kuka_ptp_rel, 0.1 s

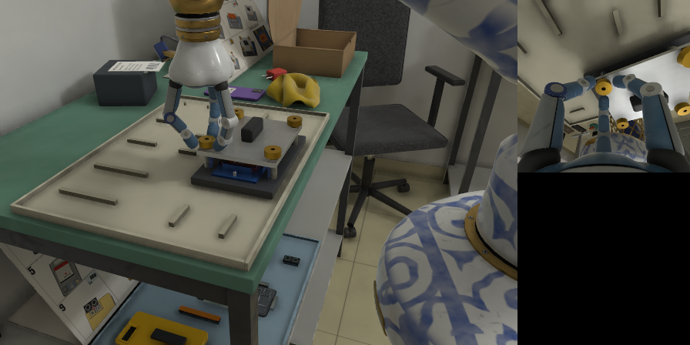R joints -24 60 -80 106 63 74 82, 456 -211 933, 0 0 -100, -92 -38 0, 30, tips 0 -22 147, 21 12 147, -20 12 147. Torso joints 536. Base. Camera 326 355 1208, 8 -86 -51, -100 -9 -1

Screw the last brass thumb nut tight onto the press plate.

GRIP(6.6)
SET_thumb({thumb_x 0.0, thumb_y -4.0, thumb_z 0.1})
SET_index({index_x -1.5, index_y -0.9, index_z 0.1})
SET_middle({middle_x 1.0, middle_y -0.9, middle_z 0.1})
